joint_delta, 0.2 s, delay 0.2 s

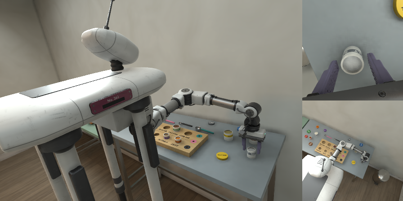R joints -1 97 97 94 -97 -82 -93, 614 -389 44, -1 0 -100, 0 100 0, 56. Torso joints 669. Base. Camera -254 -603 649, 66 68 -31, 67 -72 -16

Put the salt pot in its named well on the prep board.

R502505514500496513501472 B500500500
